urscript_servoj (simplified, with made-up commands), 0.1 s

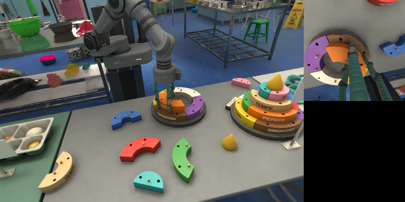R joints 37 -82 45 94 -13 48 1, 473 188 82, 0 -1 -100, 53 -85 1, 65. Torso joints 776. Base. Camera 1134 49 582, -81 9 -57, 18 98 -10
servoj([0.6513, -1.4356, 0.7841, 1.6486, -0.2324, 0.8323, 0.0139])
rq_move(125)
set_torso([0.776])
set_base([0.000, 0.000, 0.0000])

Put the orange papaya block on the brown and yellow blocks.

servoj([0.6512, -1.4343, 0.7880, 1.6471, -0.2306, 0.8287, 0.0139])
rq_move(143)
